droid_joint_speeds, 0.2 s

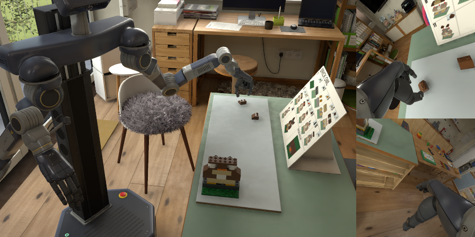R joints 99 47 -62 135 60 -100 11, 335 -328 895, 0 0 -100, 100 1 0, 96, tips 15 -12 123, 21 106 124, 4 106 125, -13 107 122, -28 104 102. L joints 92 49 -43 81 27 -80 12, 334 683 823, 0 0 -100, -55 -83 0, 26, tips 15 -18 124, 15 -76 125, 6 -43 74, -10 -40 66, -21 -39 60. Torso joints 473. Base. Camera 1083 -692 1601, -56 65 -51, 76 65 0

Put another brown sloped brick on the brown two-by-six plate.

[0.00, 0.00, 0.00, 0.00, 0.00, 0.00, 0.00, 0.00, 0.000, 0.000, 0.000, 0.000, 0.000, 0.000, 0.000, 0.000, 0.000, 0.000, 0.000, 0.000, 0.000, 0.000, 0.000, 0.02, -0.03, 0.01, -0.06, -0.02, 0.07, -0.01, 0.73, 0.000, 0.000, 0.000, 0.000, 0.000, 0.000, 0.000, 0.000, 0.000, 0.000, 0.000, 0.000, 0.000, 0.000, 0.000, 0.000, 0.000, 0.000, 0.00]
